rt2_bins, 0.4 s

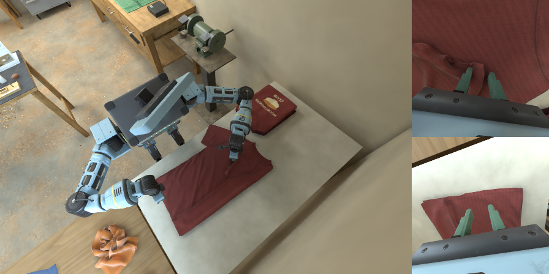R 424 -195 121, 0 0 -100, -100 2 0, 36. L 455 292 22, 0 0 -100, -67 74 0, 36. Base. Camera 812 -76 1215, -42 23 -88, 58 81 -7

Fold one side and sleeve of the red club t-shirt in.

0 128 128 128 128 128 128 172 128 128 128 128 128 128 214 128 128 128
